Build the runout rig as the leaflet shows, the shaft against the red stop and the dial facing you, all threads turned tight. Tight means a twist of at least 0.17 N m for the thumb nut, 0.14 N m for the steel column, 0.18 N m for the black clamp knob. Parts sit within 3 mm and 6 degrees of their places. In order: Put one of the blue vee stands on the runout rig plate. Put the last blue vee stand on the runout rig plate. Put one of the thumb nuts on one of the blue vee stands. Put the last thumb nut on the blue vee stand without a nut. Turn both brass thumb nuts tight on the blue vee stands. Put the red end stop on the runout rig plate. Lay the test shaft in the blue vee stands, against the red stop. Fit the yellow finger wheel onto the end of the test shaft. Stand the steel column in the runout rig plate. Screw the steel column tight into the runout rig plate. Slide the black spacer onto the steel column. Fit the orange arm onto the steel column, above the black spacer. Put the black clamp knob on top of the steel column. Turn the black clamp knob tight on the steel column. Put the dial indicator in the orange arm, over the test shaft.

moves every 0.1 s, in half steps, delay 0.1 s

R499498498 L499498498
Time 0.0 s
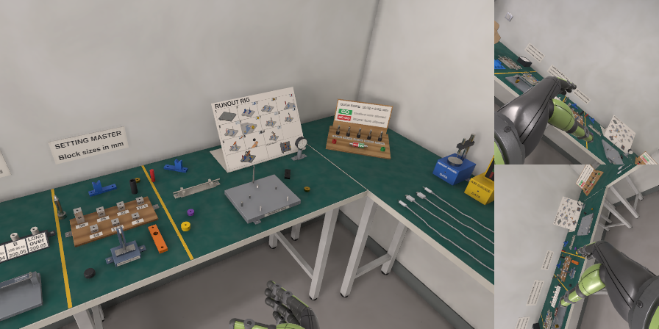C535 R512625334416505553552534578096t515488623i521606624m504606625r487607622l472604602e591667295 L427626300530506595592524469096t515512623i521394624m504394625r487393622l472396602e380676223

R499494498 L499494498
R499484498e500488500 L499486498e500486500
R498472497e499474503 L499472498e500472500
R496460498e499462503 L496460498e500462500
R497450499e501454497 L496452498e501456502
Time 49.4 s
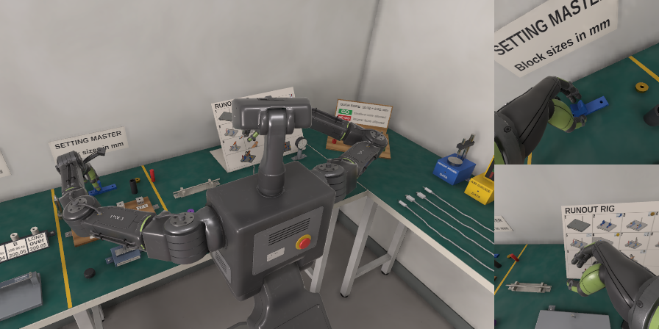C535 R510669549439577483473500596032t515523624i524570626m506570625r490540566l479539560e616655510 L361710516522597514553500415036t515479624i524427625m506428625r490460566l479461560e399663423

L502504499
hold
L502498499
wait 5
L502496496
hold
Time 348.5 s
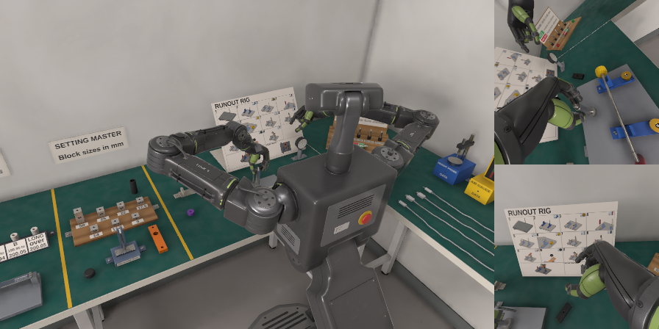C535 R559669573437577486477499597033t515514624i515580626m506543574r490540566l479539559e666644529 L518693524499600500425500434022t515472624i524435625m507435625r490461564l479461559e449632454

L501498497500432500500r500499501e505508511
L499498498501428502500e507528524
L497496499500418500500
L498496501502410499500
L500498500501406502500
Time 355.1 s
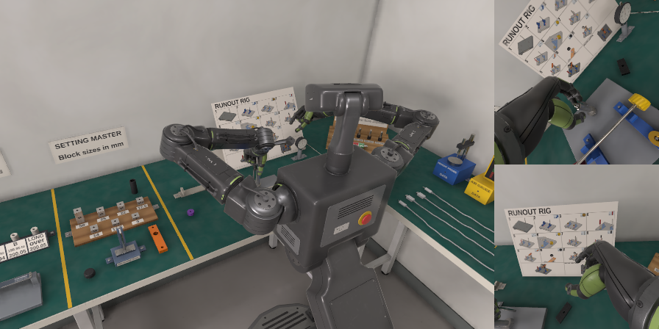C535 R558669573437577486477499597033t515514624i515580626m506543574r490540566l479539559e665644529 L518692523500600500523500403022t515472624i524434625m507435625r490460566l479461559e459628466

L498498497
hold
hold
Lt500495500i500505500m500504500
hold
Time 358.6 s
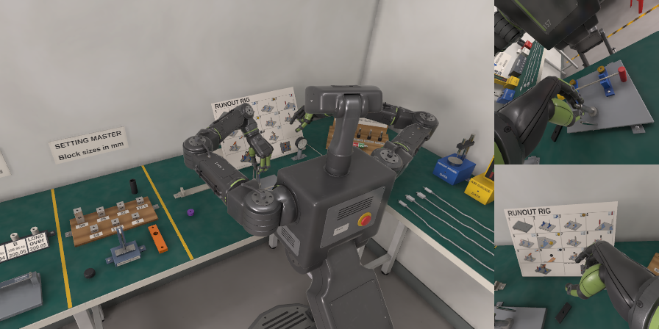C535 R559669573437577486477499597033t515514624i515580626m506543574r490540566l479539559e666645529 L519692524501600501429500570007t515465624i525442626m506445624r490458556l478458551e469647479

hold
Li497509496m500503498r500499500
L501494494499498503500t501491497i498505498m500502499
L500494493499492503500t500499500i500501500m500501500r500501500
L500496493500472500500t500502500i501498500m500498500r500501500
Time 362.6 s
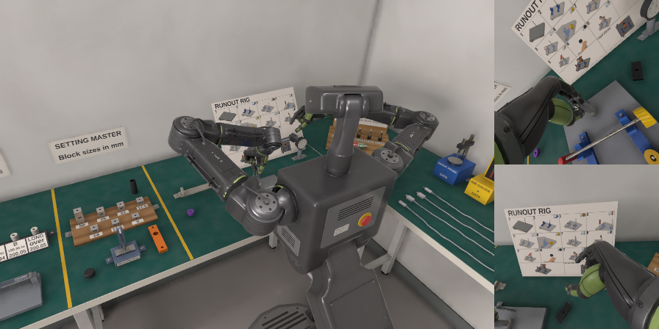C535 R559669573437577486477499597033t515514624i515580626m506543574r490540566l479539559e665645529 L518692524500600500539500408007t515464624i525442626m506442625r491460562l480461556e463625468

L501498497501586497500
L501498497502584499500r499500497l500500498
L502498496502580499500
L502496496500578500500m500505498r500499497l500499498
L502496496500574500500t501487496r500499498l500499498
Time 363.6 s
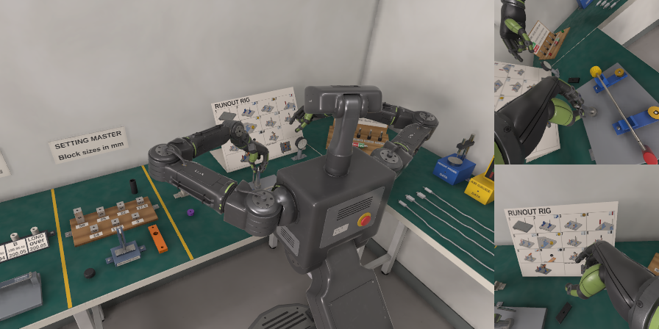C535 R558669573437577486477499597033t515514624i515580626m506543574r490540566l479539559e666645529 L518692524500600500412500453007t515464624i524442626m506442625r490459556l478459551e449641456

L504496495500588500500
L502496496500586500500e543518558
L502496496500586500500
L504496495501588502500
L502496496499588503500e564500563
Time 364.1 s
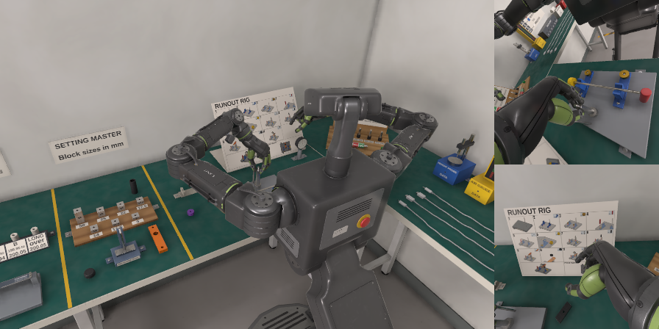C535 R558669573437577486477499597033t515514624i515580626m506543574r490540566l479539559e665646529 L518692524501600501405501532007t515465625i524443626m506443625r490457556l478458551e458649470

Re497490502 L502496496498584501500
L501496494498558501500
L501496494499524503500
hold
hold
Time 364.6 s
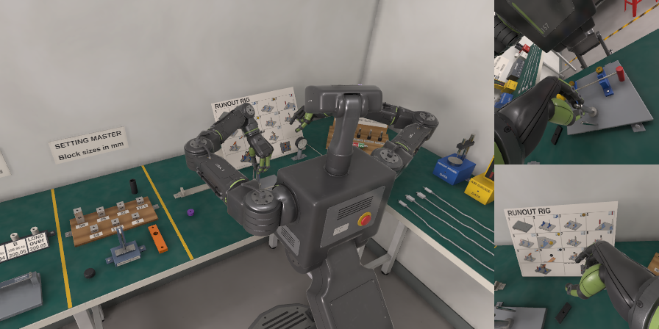C535 R559670573437577486477499597033t515514624i515580626m506543574r490540566l479539559e666645529 L519692524501600500432501574007t516465625i525442626m507444624r490457556l478458551e470650480

L501496494501494502500t501484494i498508497m499504498
L498496494499484503500t500493498i499503499m500502499
L498498494498454501500t500501500i500499500m500499500e467494472
L501498494501422502500t501503500i500497500m501497500
L498498494501408502500t501504500i500495500m500495500
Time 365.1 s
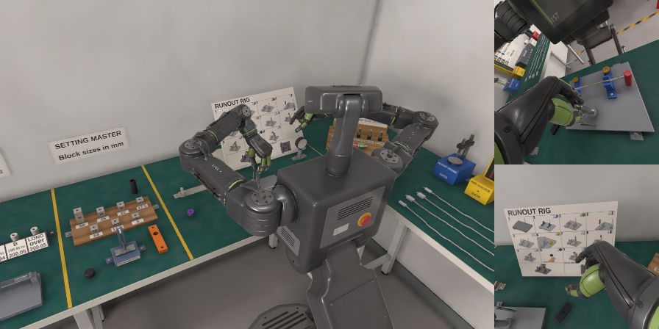C535 R559670573437577485477499597033t515514624i515580626m506543574r490540566l479539559e666645529 L519692524500600500416500554010t514467625i525442626m506442625r490457556l478458551e466649478

L497498495500404500500t501506499i500491499m500492500r500500503l500501501
L498498497500404500500i499494499m500494500r500501504l501502505e448480436
L498498497500406500500t500502500m500497501r500502507l500501504
L499498496500408500500l500501503
L501500497500410500500t500499500r499500503l500500502e480444456
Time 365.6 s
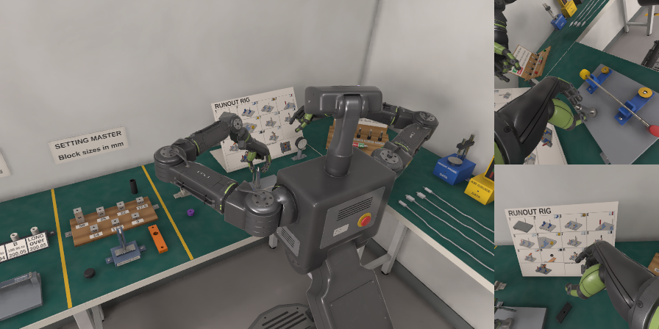C535 R558669573437577486476499597033t515514624i515580626m506543574r490540566l479539559e665645529 L518692524500600500403500476024t515473624i524434625m507435625r490458560l479460555e451645461

L501498497500418500500r500500502
L499496496502426499500r500500502l500500502e504436481
L499498496502430499500
L501498497500430500500r500500502l500500502e510482508
L499498498500430500500r500501501e503526519
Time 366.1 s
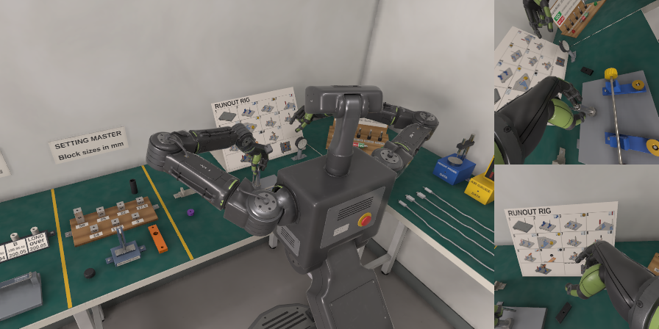C535 R559669573437577486477499597033t515514624i515580626m506543574r490540566l479539559e665645529 L518692523499600500451500413023t515472624i524434625m507435626r490459565l478460558e450630453

L497498499500422500500e509532532
L497498499500412500500m500499500l501500501
L500498500500408500500
L502496499500406500500i500501500e559478567
L499498498501426502500
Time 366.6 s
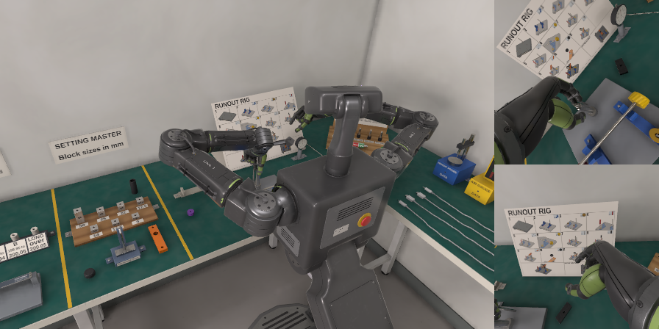C535 R558669573437577486477499597033t515514624i515580626m506543574r490540566l479539559e665645529 L518692524500600500527500404022t515472624i524434625m507435625r490460566l479460559e456633463

L499498498501464502500l500501500
L498500497
hold
hold
hold
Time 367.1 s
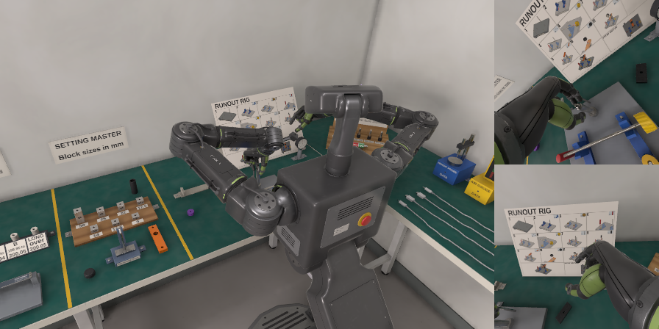C535 R558669573437577486477499597033t515514624i515580626m506543574r490540566l479539559e665645529 L518692524500600500550500414023t515472624i524435625m507434625r490460566l479461559e462630470

hold
hold
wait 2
Lt500495500i500503500m500505500
hold
Li500504501m500506500
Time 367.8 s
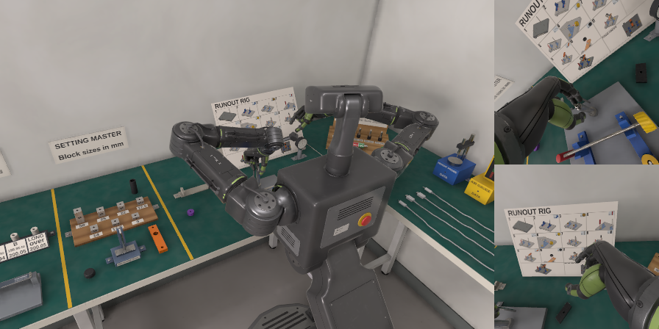C535 R558669573437577486477499597033t515514624i515580626m506543574r490540566l479539559e665645529 L518692524500600500550500414021t515471624i524435625m507435626r490460566l479461559e462630470

Lt500496500i500504501m500506500
Lt500496500i500504500m500506500
Lt499496500i500507499m500501499
Lt500498499i500503499m500503498
L501500497t501491497i499506498m499505497r500499498l500499499
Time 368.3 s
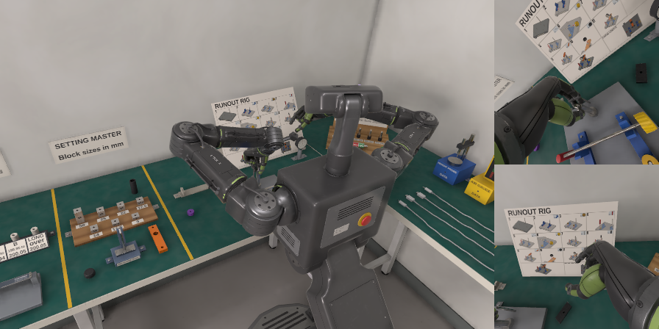C535 R558669573437577486477499597033t515514624i515580626m506543574r490540566l479539559e665645529 L518692524500600500550500414010t515466625i524441626m507441626r490460566l479461559e462630470

Lt501488495i498506497m499507497r500500497l501500497
L501498497t501488496l501499497
L501498497500518500500i499506498r500500497
L501498497500554500500r500500497l501500498
L501496497499578498500m500506498l500500498e449514445
L501496497501584497500r500500497l500500498
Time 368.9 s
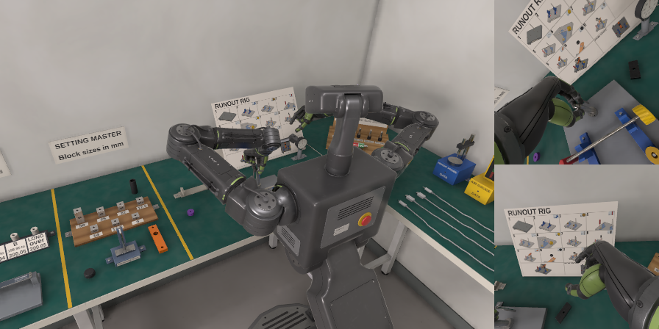C535 R559669573437577486477499597033t515514624i515580626m506543574r490540566l479539559e665645529 L518693524499600500533500406008t516465624i524442625m506443625r490460562l479460556e459632467

L501498497502584499500
L502498496502584499500r500499497l500499498e470516458
L502496496500582500500t500488496i498507498l500499498
L502496496500578500500t500487495m500507497
L503496498502576499500t500485495i498509497r499499499l500499498
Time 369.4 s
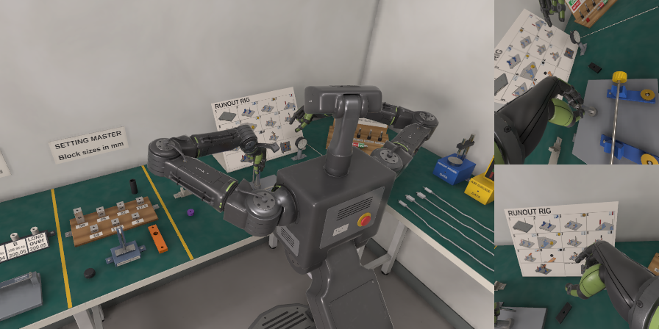C535 R558669573437577486477499597033t515514624i515580626m506543574r490540566l479539559e665645529 L518693524500600499456499410008t516465624i524442625m506443625r490459558l479460553e449636454

L503496498502578499500t500484494m500508496r499499499e500558514
L502496496500580500500m500507497
L502496496500584500500r500499499
L502496496500586500500
L502496496500588500500
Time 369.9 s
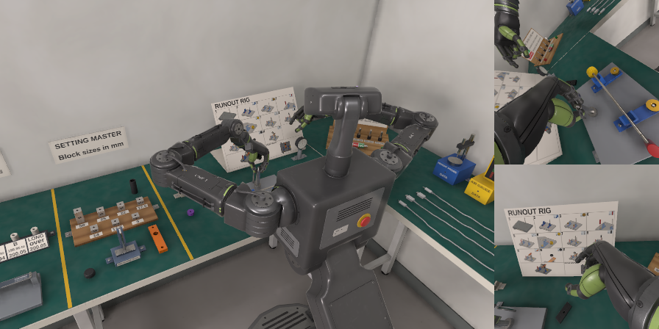C535 R558669573437577486477499597033t515514624i515580626m506543574r490540566l479539559e665646529 L518693524500600500407500463007t516465624i524442625m506444625r490458557l478459551e450648459

L502496496500588500500
L502496496500586500500e554506563
L502496496498586501500e557488561
L502496496498588501500
L502496496501582502500e561490553
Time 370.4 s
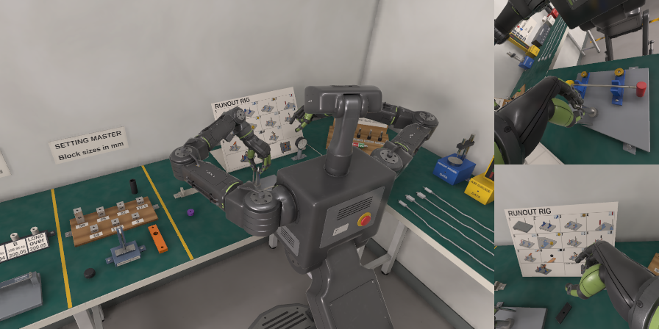C535 R558669573437577486477499597033t515514624i515580626m506543574r490540566l479539559e666645529 L518693524501600500410501543007t517465624i524442625m506444625r490458556l478459551e462652474

L502496496501550502500t498484494m500506497r500499499
L502496496499518503500
hold
L499494496
Lt498487496i499506498m500504498
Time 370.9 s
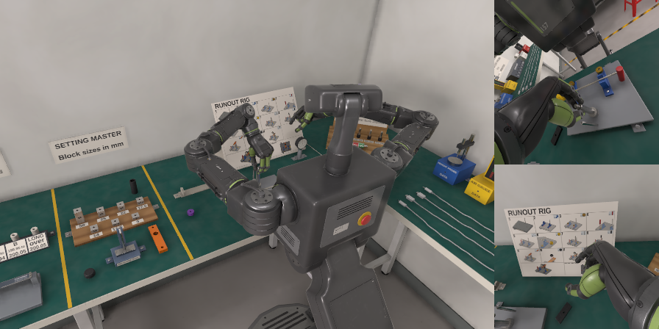C535 R558669573437577486477499597033t515514624i515580626m506543574r490540566l479539559e666645529 L519693524501600500433501574007t517466624i524442625m506445625r490457556l478459551e470651481

L499496496501494502500t499496499i500502499m500501499
L499496496501484502500t500501500i500499500m500499500
L499496496499452503500t500503500i500497500m500497500e467500476
L499498496499422503500t500505500i500495500m500495500
L497498495500408500500t499505500i500493500m500491500r500502504l500500503e435500442
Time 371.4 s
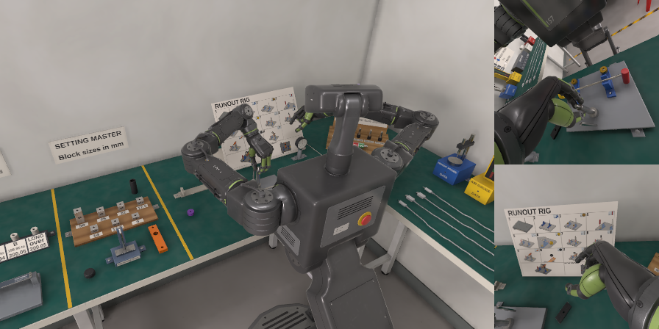C535 R559669573437577486477499597033t515514624i515580626m506543574r490540566l479539559e666645529 L519692524500600500421500561012t517469625i524441625m506443625r490457556l478459551e467651478

L497498495500406500500t499505500r500501503l500501503
L498498497500406500500t499501500r500502507l501502506e445486436
Re498502501 L498500497500406500500t499499500i500499500r500501504l500501503
L498498497501408502500l501502503e466460446
L499500496500410500500r500500502l501501503e476446453
